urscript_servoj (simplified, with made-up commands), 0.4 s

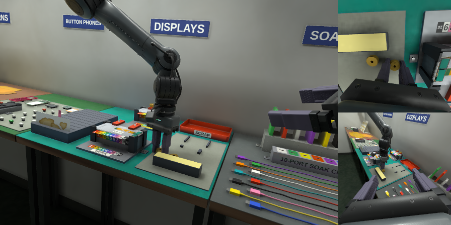R joints -66 48 -24 143 9 6 154, 173 -89 250, 69 68 -26, 72 -58 38, 94. L joints 64 42 -110 102 -56 -27 127, 349 214 19, 0 0 -100, 31 95 0, 27. Torso joints 592. Base. Camera -270 28 316, 93 26 -25, 29 -95 10
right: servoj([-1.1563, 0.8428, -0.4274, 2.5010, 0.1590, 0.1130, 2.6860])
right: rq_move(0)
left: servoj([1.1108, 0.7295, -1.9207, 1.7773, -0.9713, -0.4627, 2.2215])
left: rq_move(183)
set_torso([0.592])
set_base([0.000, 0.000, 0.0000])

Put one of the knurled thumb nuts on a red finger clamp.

right: servoj([-1.1554, 0.8414, -0.4288, 2.4993, 0.1584, 0.1137, 2.6853])
left: servoj([1.2280, 0.8406, -1.8832, 1.9164, -1.0958, -0.4002, 2.3676])
left: rq_move(255)
